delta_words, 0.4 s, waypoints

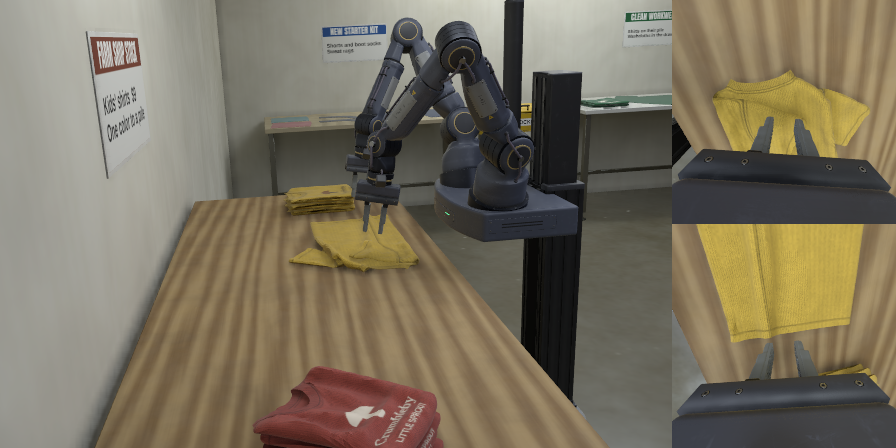R 53 493 2089, -16 99 -2, -98 -16 -10, 29. L 75 489 1672, -16 99 -1, -98 -16 14, 29. Base. Camera 588, -1 27 96, 100 5 0

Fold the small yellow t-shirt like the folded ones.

R left 107 down 12 near 12 tipaway 1 tipright 7 L left 153 down 12 away 37 tipnear 1 cw 15 tipright 7 B500500500
